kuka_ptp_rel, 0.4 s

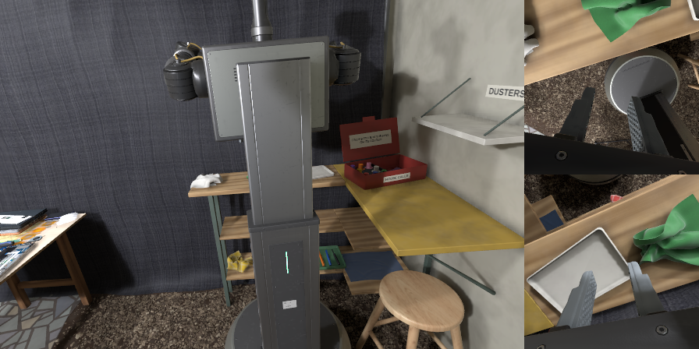R joints 99 15 -116 116 -65 -2 23, 433 -120 205, 0 0 -100, 26 97 0, 36. L joints 106 9 -114 120 -64 4 162, 408 79 251, 0 0 -100, -59 -81 1, 37. Torso joints 836. Base. Camera -858 97 548, 93 -6 -36, -10 -99 -8

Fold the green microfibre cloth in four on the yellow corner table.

R: PTP_REL {A1 0.11, A2 0.55, A3 -0.01, A4 1.00, A5 0.03, A6 -0.47, A7 0.36}
L: PTP_REL {A1 0.15, A2 -0.62, A3 0.26, A4 0.28, A5 -0.18, A6 -0.02, A7 0.91}
SET_base({forward -3.2, left -0.1, turn_left 4.54})
